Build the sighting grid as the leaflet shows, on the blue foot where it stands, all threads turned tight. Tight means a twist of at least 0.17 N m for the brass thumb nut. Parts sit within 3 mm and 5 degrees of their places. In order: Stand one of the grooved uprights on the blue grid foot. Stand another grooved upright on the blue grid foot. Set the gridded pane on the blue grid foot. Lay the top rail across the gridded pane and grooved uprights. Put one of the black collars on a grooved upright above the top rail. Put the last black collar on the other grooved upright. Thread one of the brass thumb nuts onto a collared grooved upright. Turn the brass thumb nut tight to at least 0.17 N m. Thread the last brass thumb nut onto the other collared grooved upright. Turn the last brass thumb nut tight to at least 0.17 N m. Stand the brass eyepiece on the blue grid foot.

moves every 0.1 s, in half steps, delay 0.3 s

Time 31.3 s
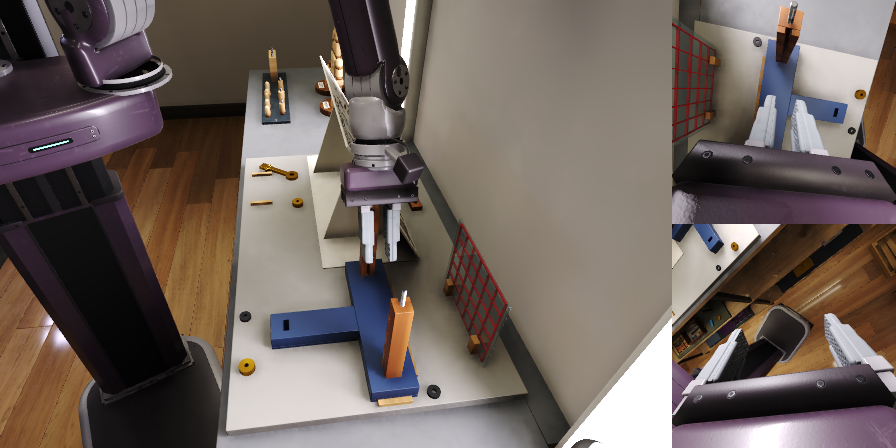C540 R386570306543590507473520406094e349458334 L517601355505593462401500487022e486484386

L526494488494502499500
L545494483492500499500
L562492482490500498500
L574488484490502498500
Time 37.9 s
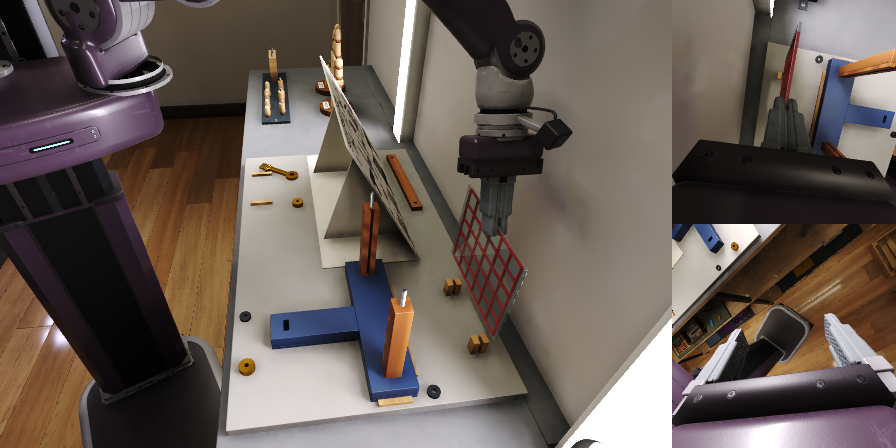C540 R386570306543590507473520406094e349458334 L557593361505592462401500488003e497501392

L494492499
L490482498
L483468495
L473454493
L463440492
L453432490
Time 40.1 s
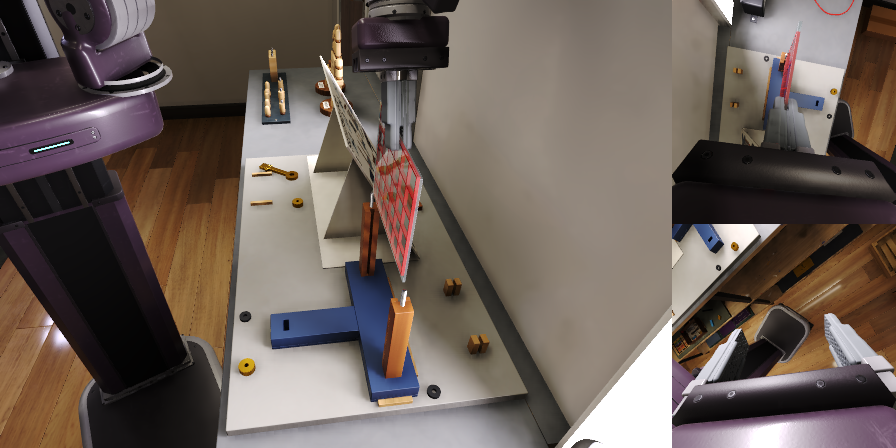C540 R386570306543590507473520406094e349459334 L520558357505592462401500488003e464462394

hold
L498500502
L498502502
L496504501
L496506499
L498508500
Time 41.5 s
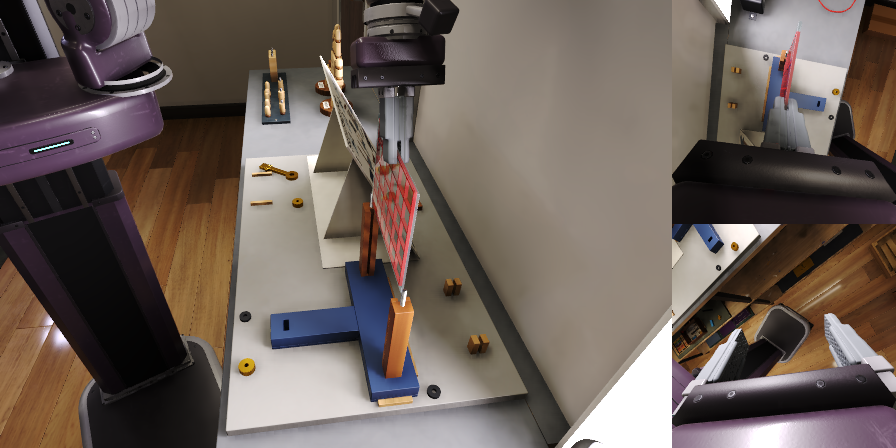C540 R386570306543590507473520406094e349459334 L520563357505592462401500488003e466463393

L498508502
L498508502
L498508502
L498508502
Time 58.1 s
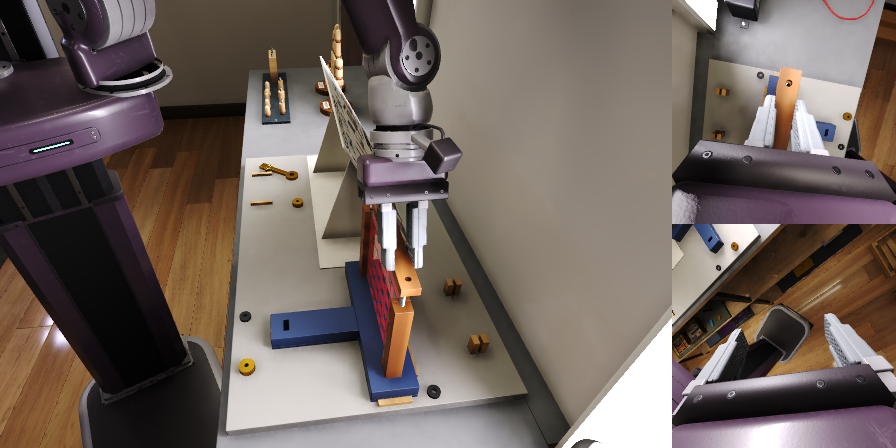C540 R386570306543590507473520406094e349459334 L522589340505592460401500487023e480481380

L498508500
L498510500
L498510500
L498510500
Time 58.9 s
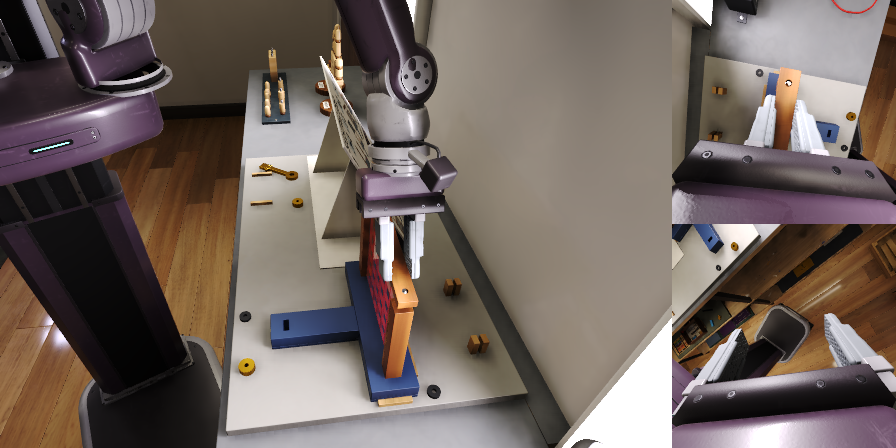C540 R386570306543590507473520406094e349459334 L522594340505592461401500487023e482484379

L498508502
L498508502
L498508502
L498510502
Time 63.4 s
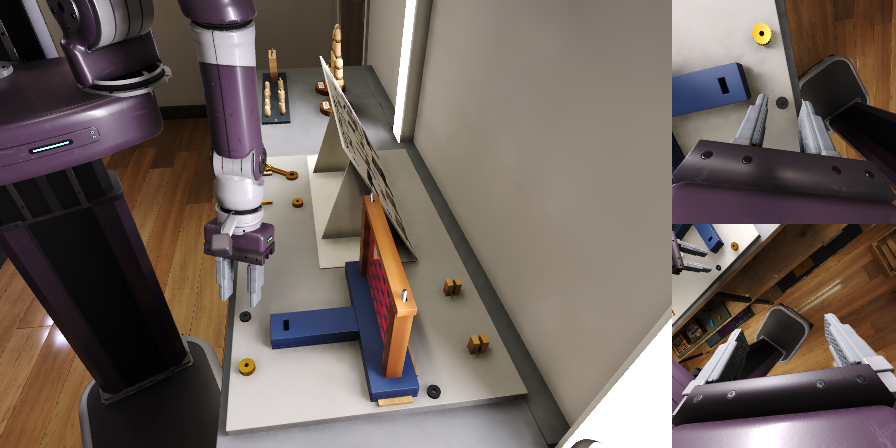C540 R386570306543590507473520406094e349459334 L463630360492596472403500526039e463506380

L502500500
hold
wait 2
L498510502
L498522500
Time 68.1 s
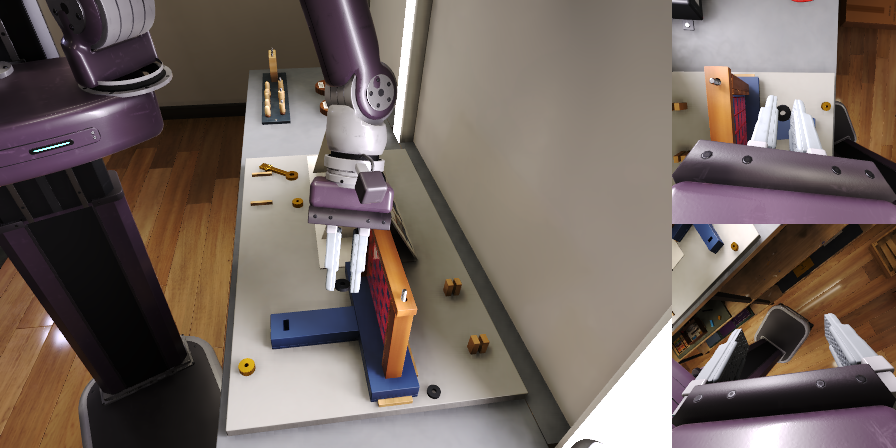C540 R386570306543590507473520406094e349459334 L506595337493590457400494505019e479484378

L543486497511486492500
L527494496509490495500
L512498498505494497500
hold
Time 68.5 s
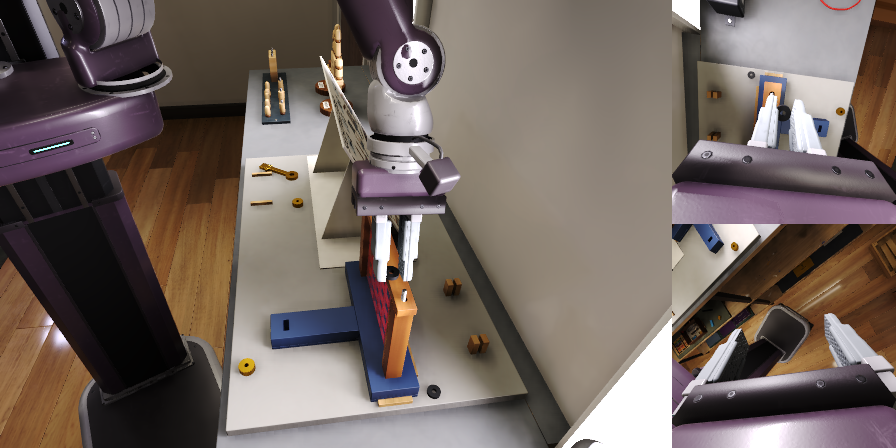C540 R386570306543590507473520406094e349459334 L518588335500594467400497492019e478481376

hold
hold
hold
hold
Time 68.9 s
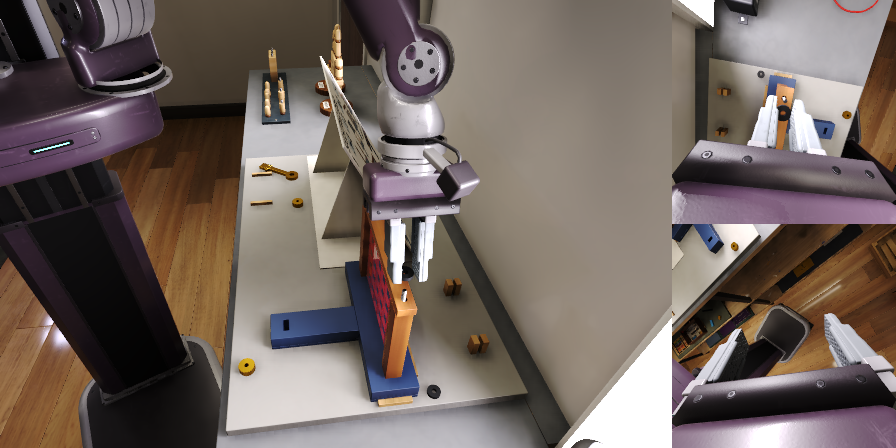C540 R386570306543590507473520406094e349459334 L523588334504596471401501488019e478482374

L496498501
L495498503
hold
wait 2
L498498500
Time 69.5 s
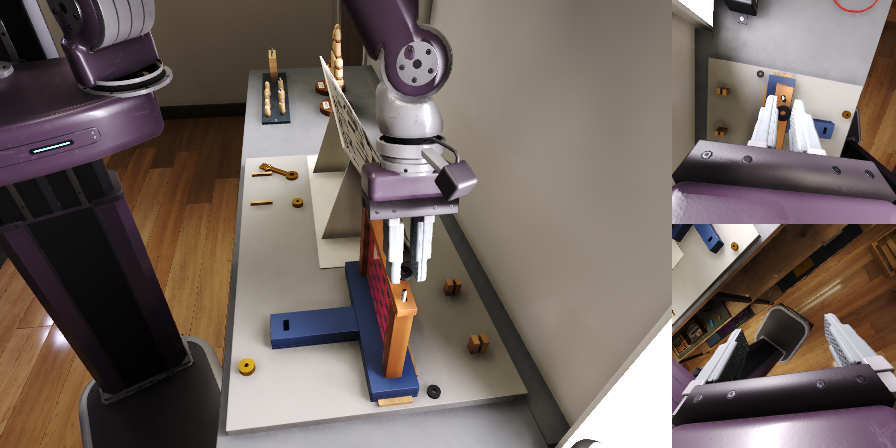C540 R386570306543590507473520406094e349459334 L522588335504596471401501488019e478482375

L498498498
L499500494
L499500492
L497500491
L497500491
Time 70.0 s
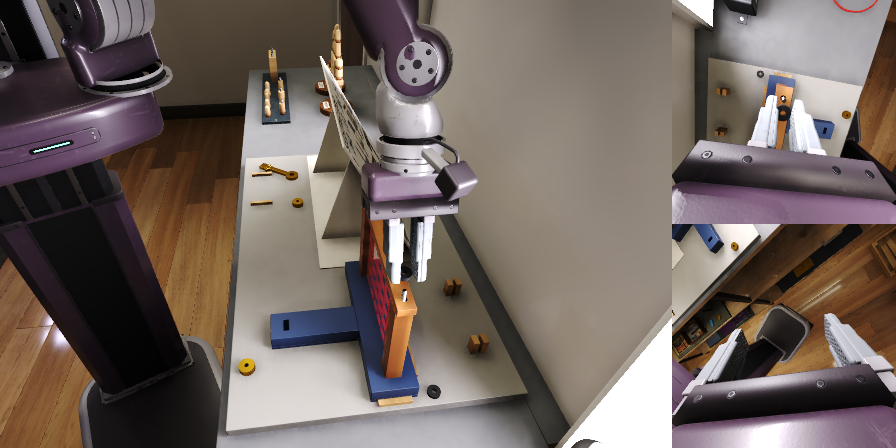C540 R386570306543590507473520406094e349459334 L522588334504596471401501488019e478482374

L499502492
L499504494
L498506498
L498508500
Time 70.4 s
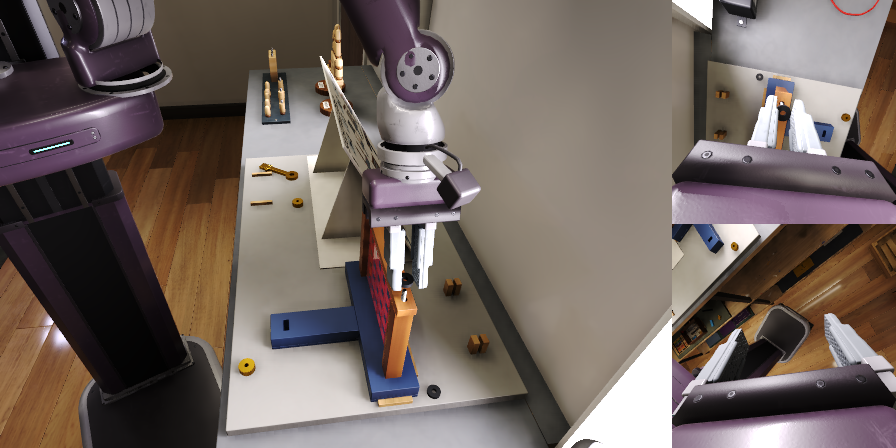C540 R386570306543590507473520406094e349459334 L522589332504596471401500487019e478483373

L498508502
L498508502
L498508502
L498510502500500500500
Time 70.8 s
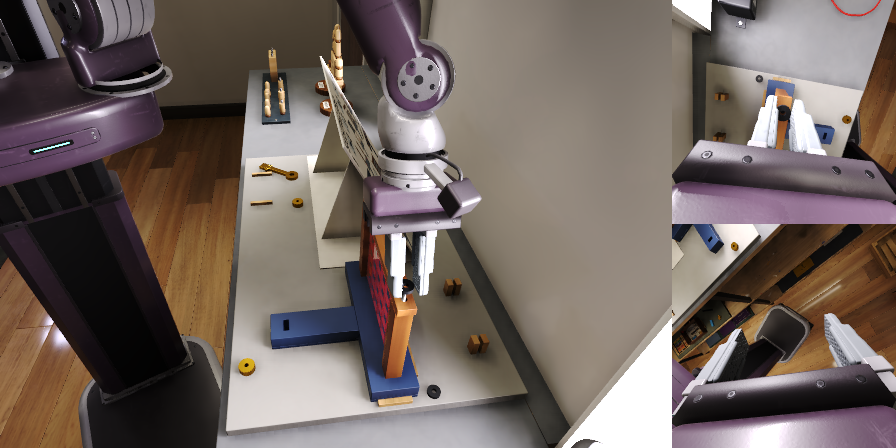C540 R386570306543590507473520406094e349459334 L523590331504596471401500488019e479484372

L498510502
L498508502
L498508502
L498508502
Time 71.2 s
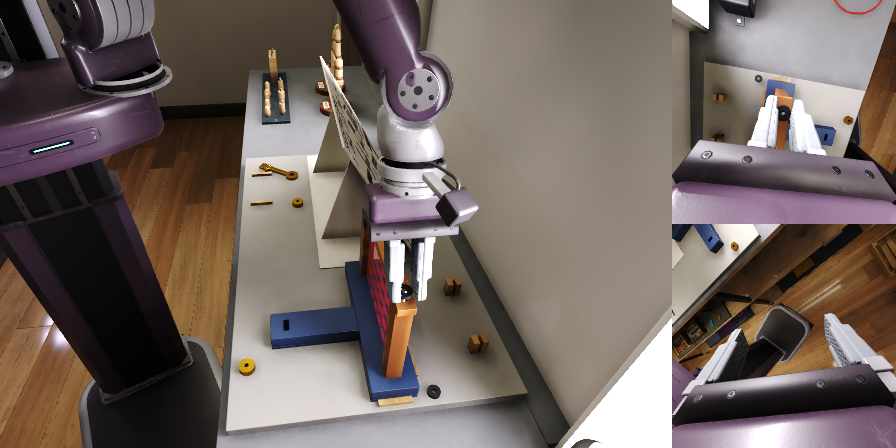C540 R386570306543590507473520406094e349459334 L523593331504596471401500488019e480486372

L498508502
L498506502
hold
hold
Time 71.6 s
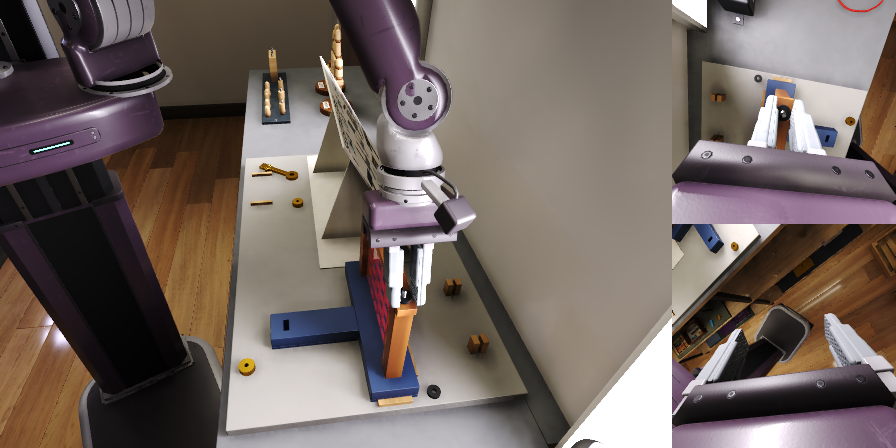C540 R386570306543590507473520406094e349459334 L523595331504596471401500488019e481487371

hold
L500498502
hold
hold
hold
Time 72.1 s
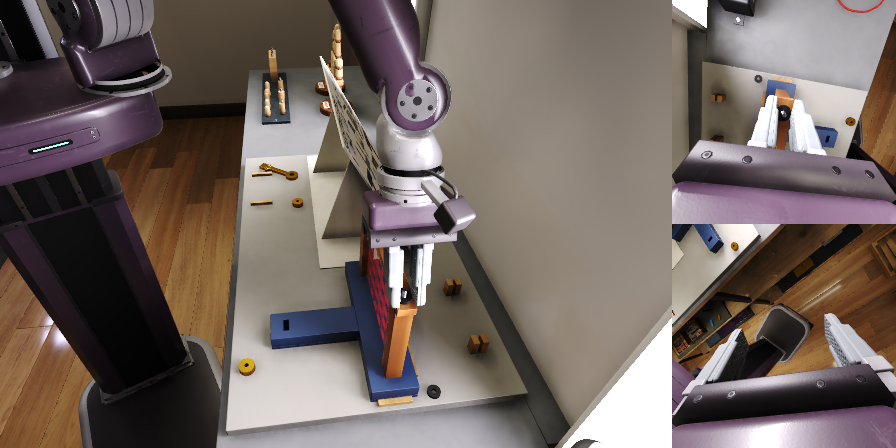C540 R386570306543590507473520406094e349459334 L523595332504596471401501488019e481488371

hold
L498498500500500500519
hold
hold
L498498502
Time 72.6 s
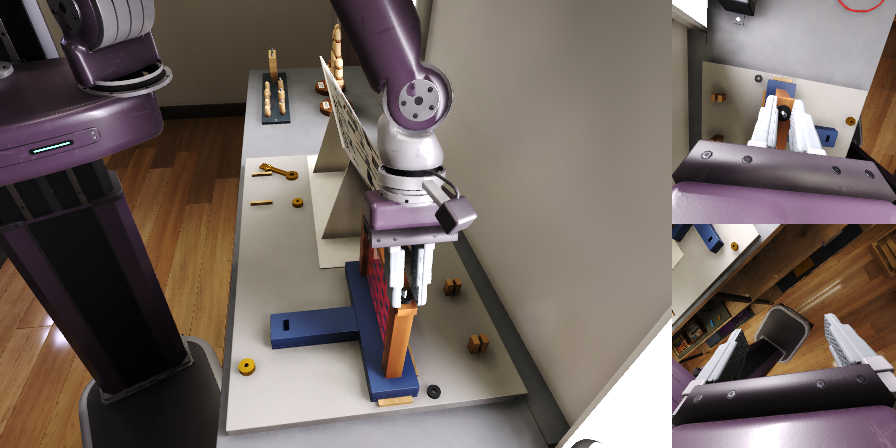C540 R386570306543590507473520406094e349459334 L523595332504596471401500488019e481487372

hold
L495494503
L497486508
L508476511502500500500
L519472517504500501500
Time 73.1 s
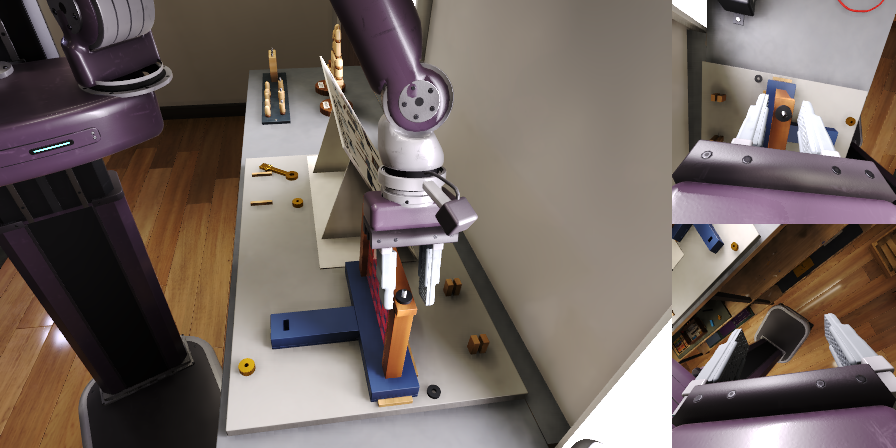C540 R386570306543590507473520406094e349459334 L523595331504596471401500488038e481488371

L536478526506500501500
L547494534506500501500
L551522533506500501500
L550546527506500499500
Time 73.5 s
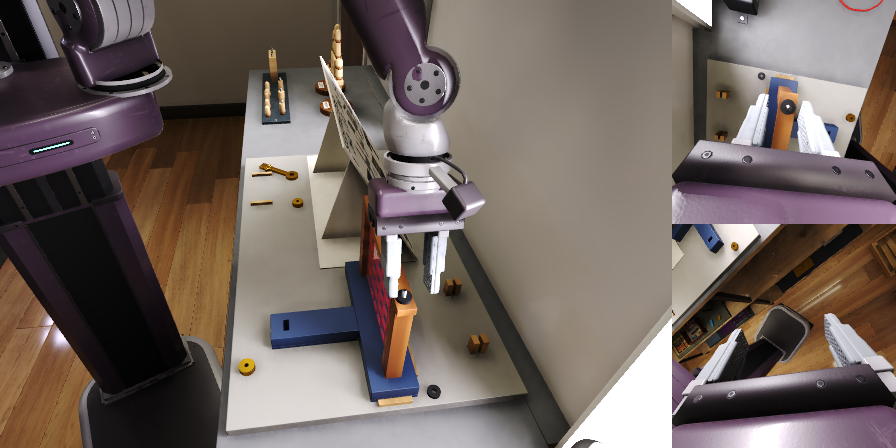C540 R386570306543590507473520406094e349459334 L525591334504596472401500488038e481485373

L540568513506500499500
L531582499506500499500
L523588485504500499500
L516588474504500499500
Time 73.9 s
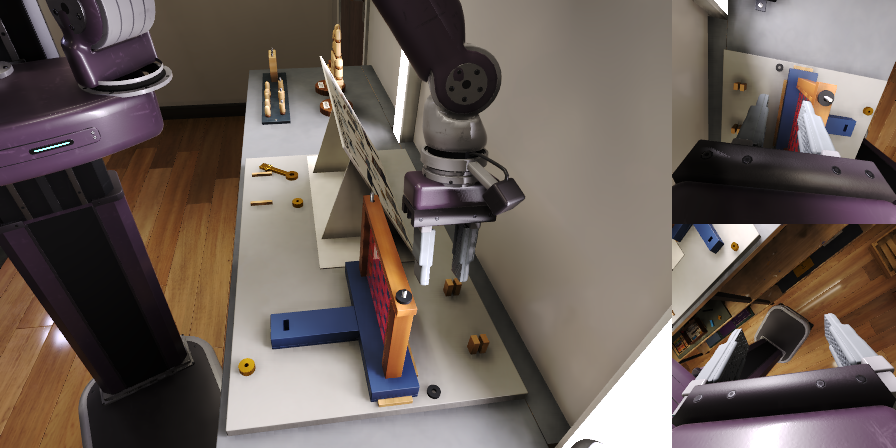C540 R386570306543590507473520406094e349459334 L536595340503597477401500488038e487493375

L508582465
L502574462502500498500
L498562461
L496548465500500498500
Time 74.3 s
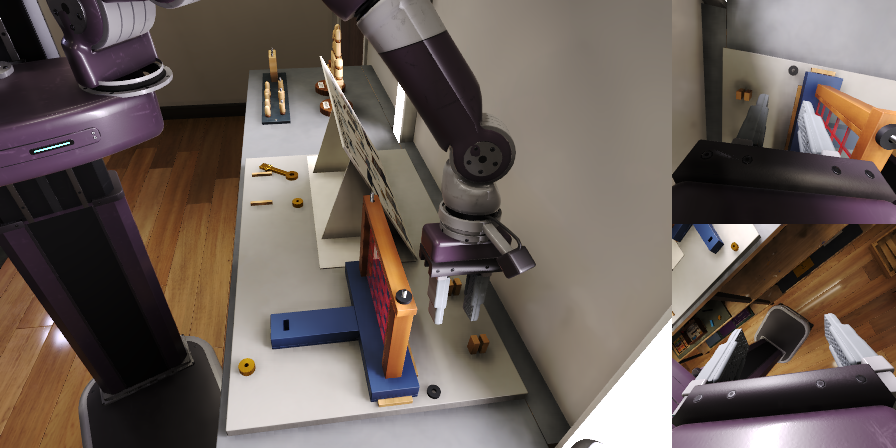C540 R386570306543590507473520406094e349459334 L542614338502598481401499488038e493512372

L494532473
L495518483
L495508493
hold
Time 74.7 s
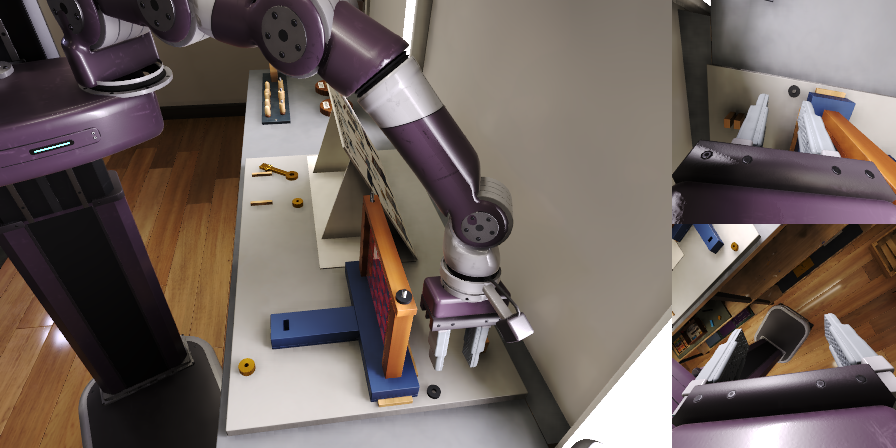C540 R386570306543590507473520406094e349459334 L542628330502599483401499488038e493529367

hold
hold
hold
hold
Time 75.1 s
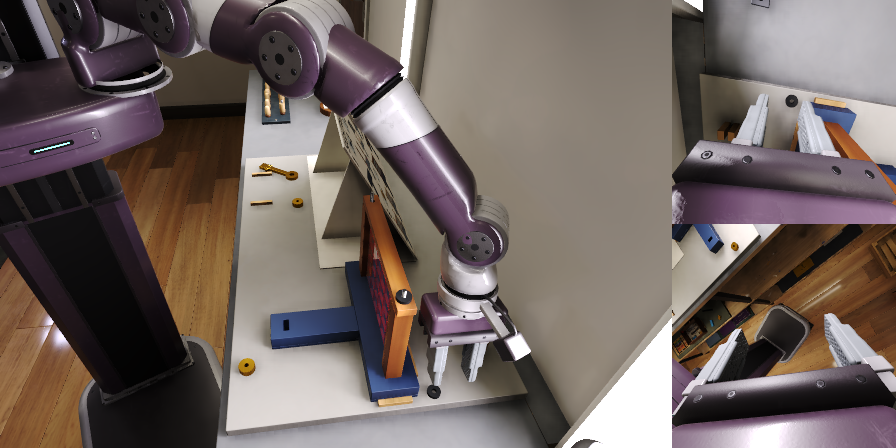C540 R386570306543590507473520406094e349459334 L542631328502598483401500488038e492532366

L500496500
hold
L498496500
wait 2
L496500501
L491510503
L489522502
L488534502
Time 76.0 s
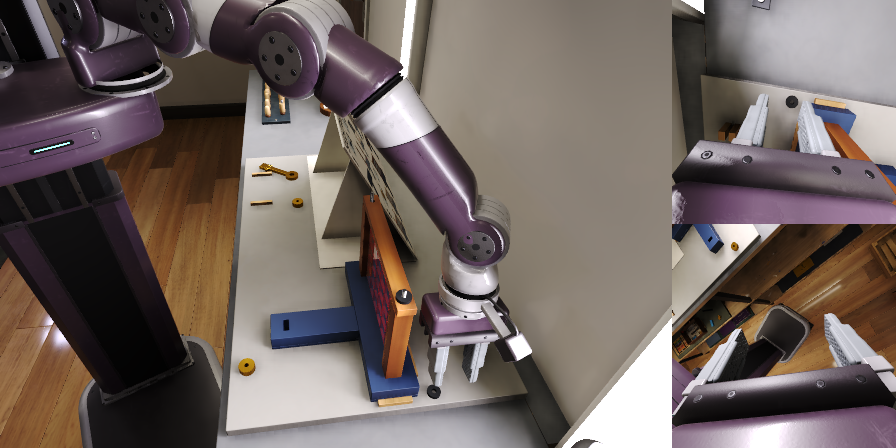C540 R386570306543590507473520406094e349459334 L542630328502598483401500488038e492532365

L488542502
L491540503
L496532501
L498520502
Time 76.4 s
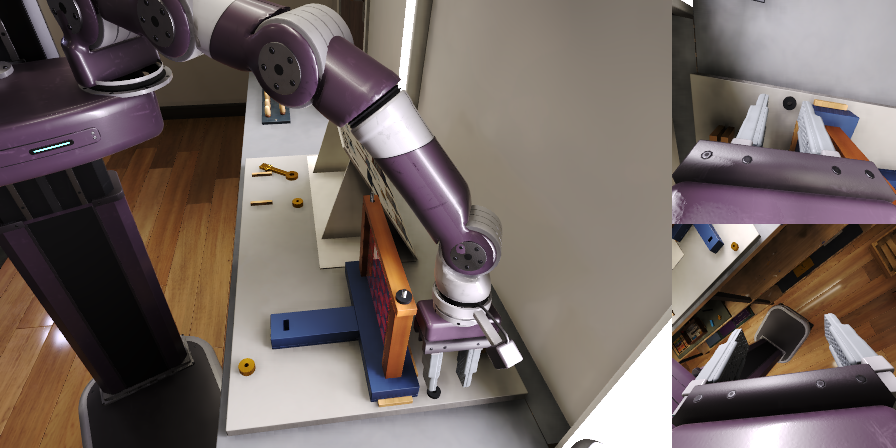C540 R386570306543590507473520406094e349459334 L540635328502598483401500488038e492536365

L498510502
hold
hold
hold
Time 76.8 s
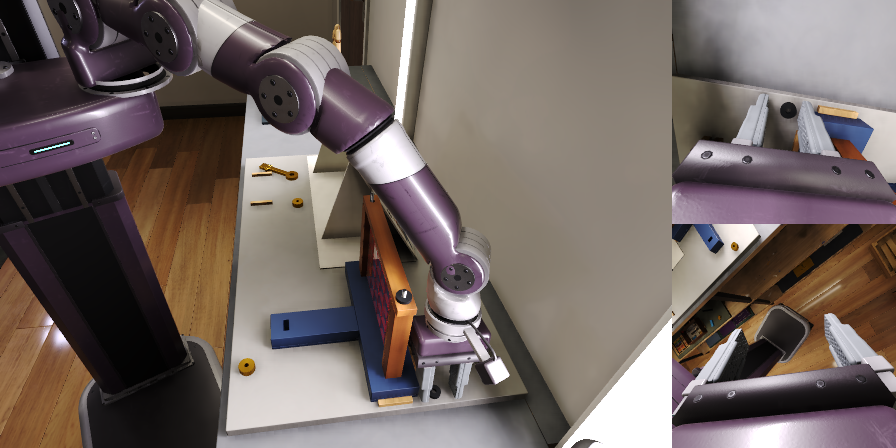C540 R386570306543590507473520406094e349459334 L540642328502598483401500488038e491543366

L498502502502500500487
hold
hold
hold
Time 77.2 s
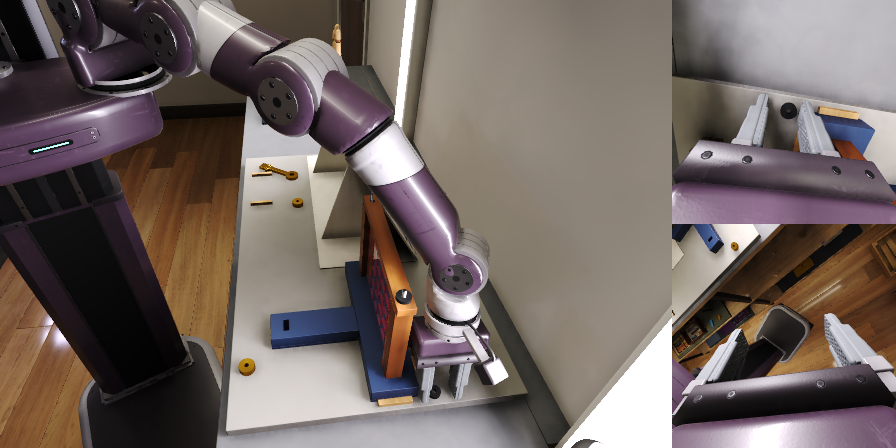C540 R386570306543590507473520406094e349459334 L540643328502598483401500488038e491544366

L498502502498500500489
hold
hold
hold
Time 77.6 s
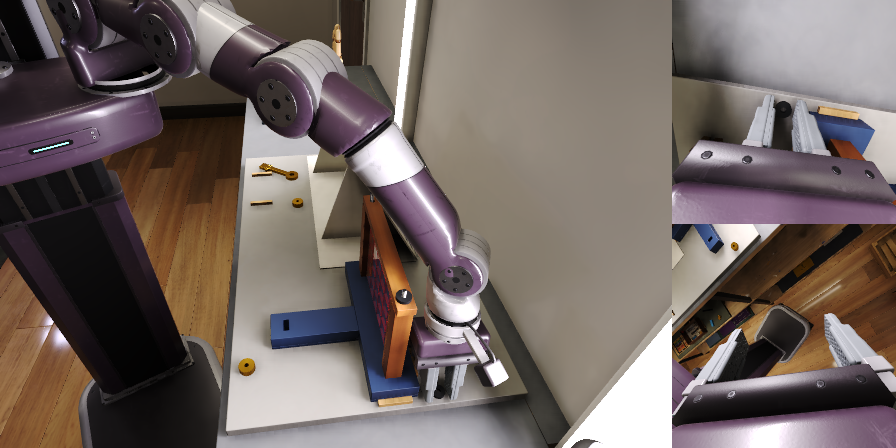C540 R386570306543590507473520406094e349459334 L540643328502599483401500488018e491544365

L498498502500500500495
L498492502
L499476504500498500500
L499458508
L501442520500494500500
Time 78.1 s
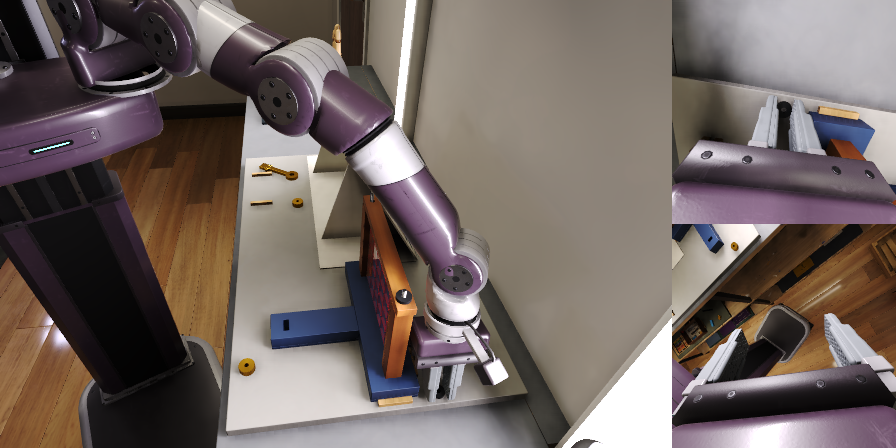C540 R386570306543590507473520406094e349459334 L540643328502598483401500488018e491543366

L502432537500488502500
L505426558502482502500
L504426574502478500500
L501426581502476500500
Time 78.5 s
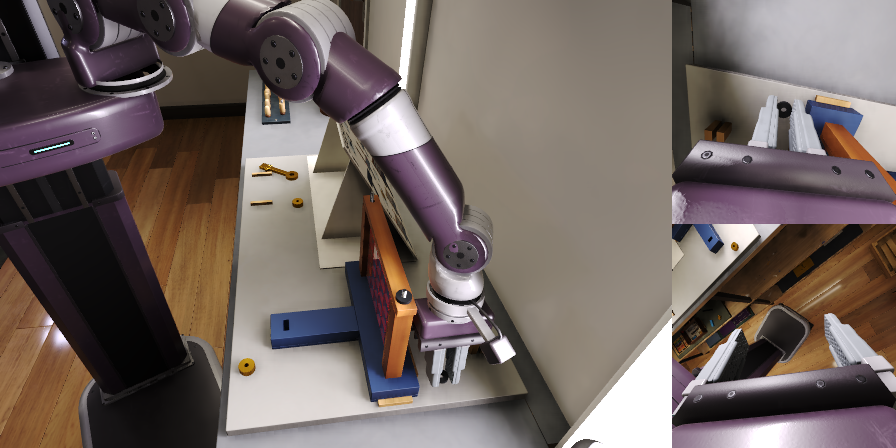C540 R386570306543590507473520406094e349459334 L540634331503598482401501484018e492533366

L496424586502472502500
L485426589502470502500
L477428588502470500500
L470428582502468500500
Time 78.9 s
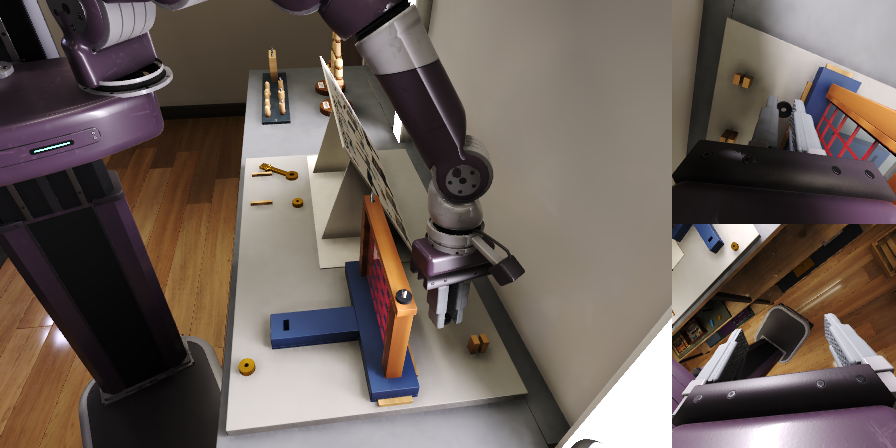C540 R386570306543590507473520406094e349459334 L541618346506598483405501468018e494513373

L463428579500468502500
L452428571500470502500
L445428566502472502500
L438438557502474502500
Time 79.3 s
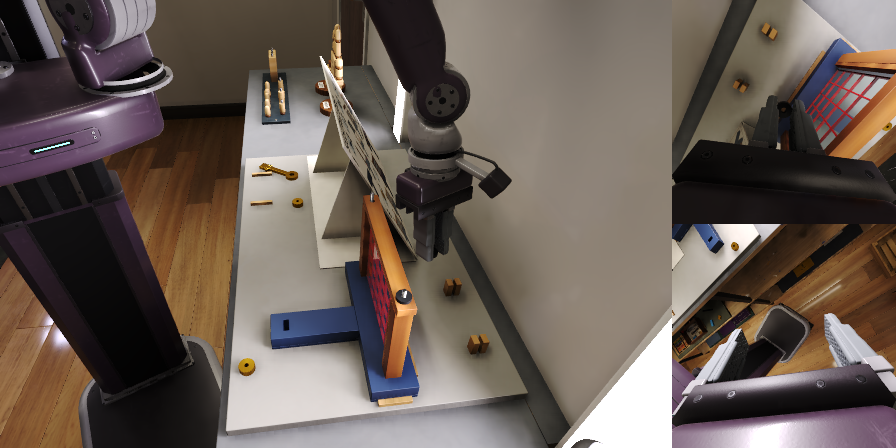C540 R386570306543590507473520406094e349459334 L537603364510598485415501447018e490494384

L433450550502474502500
L436470544502476500500
L443488537502480502500
L461500528502486502500
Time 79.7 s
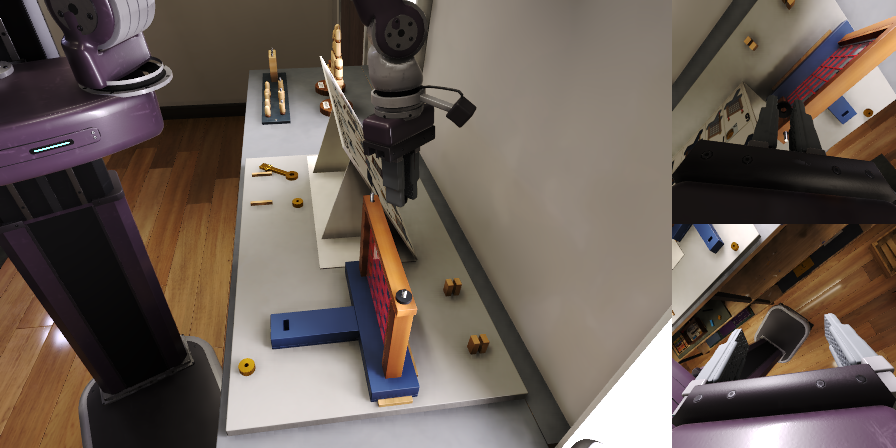C540 R386570306543590507473520406094e349459334 L525589377513598487428500431018e480477392

L475506518500490500500
L486506510
hold
hold
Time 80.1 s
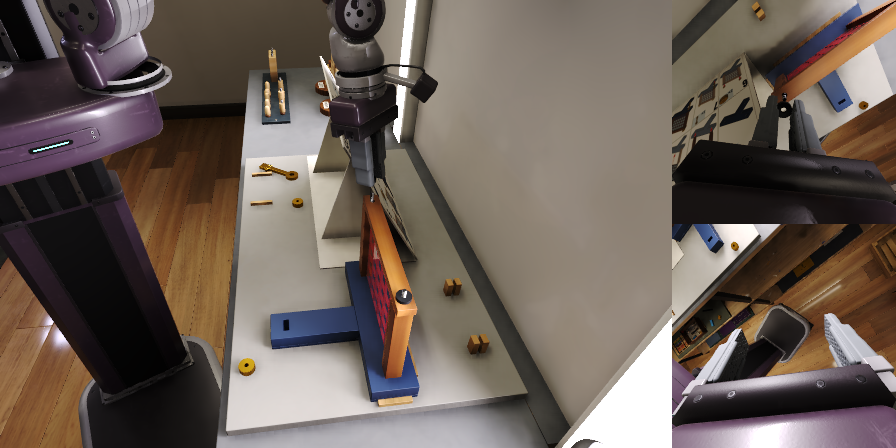C540 R386570306543590507473520406094e349459334 L515587384514598489437500422018e473470396

hold
L500498500
L502498498
L503500496
L505502495
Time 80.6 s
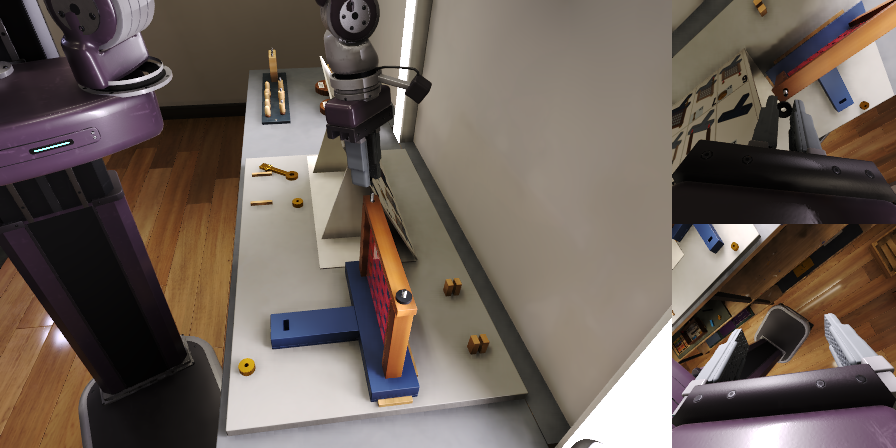C540 R386570306543590507473520406094e349459334 L514588385514598489438500421018e472470397

L505502493
L505502493
L505502493500500500500
L503504496
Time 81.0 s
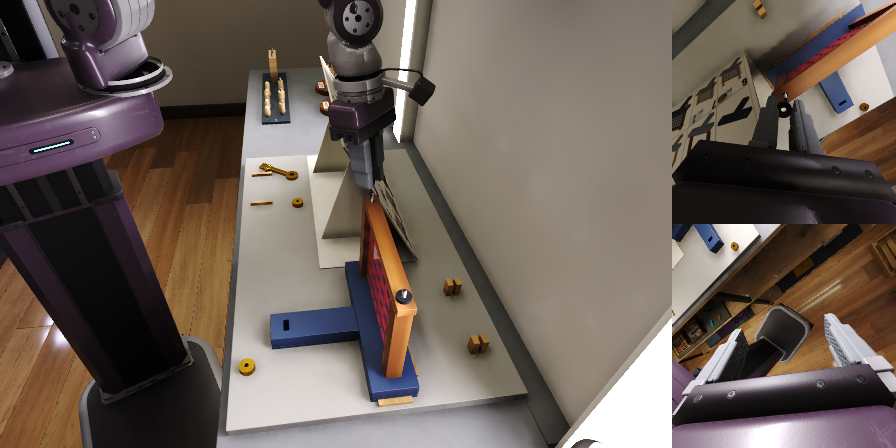C540 R386570306543590507473520406094e349459334 L515589384514598489438500421018e473471396

L500506498
L500508500
L498508502
L498508502
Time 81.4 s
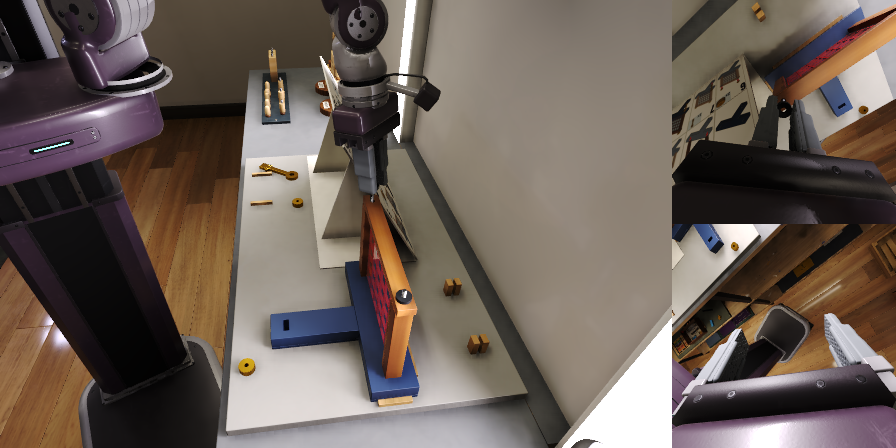C540 R386570306543590507473520406094e349459334 L516590383514598489438500421018e474472395

L498508500
L498508500
L498510502
L498510502
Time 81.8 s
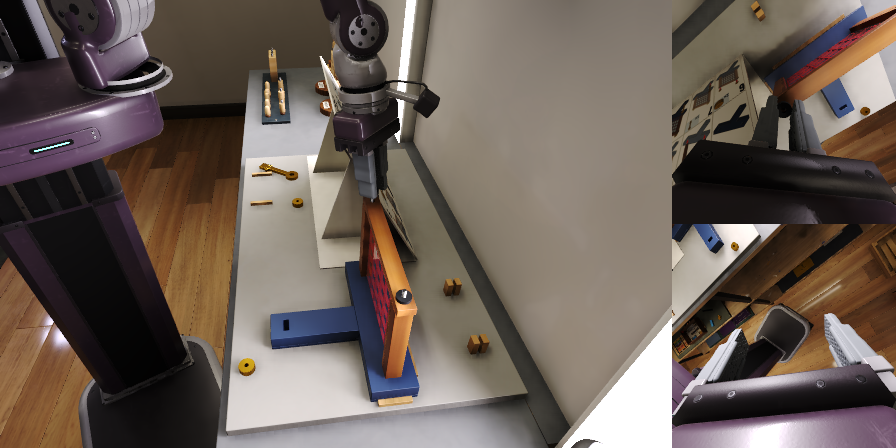C540 R386570306543590507473520406094e349459334 L517592383514598489438500421018e476474395

L498508502
L498508500
L498508500
L498506502
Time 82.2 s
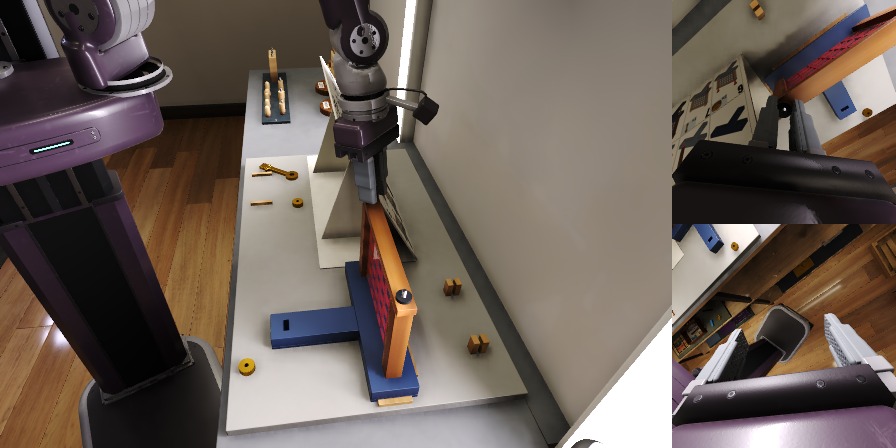C540 R386570306543590507473520406094e349459334 L517594383514598489438500421018e477475395

hold
hold
L498504500
hold
